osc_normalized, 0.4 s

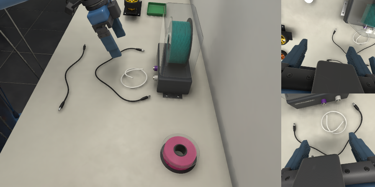R 461 11 920, 40 0 -92, 1 -100 0, 94. L 555 184 1034, 0 0 -100, 0 -100 0, 94. Camera 546 -535 1297, -1 68 -73, 100 6 5

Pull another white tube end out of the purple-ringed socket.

[-0.006, -0.003, 0.008, 0.000, 0.000, 0.000, -1.00, 0.000, 0.000, 0.000, 0.000, 0.000, 0.000, -1.00]
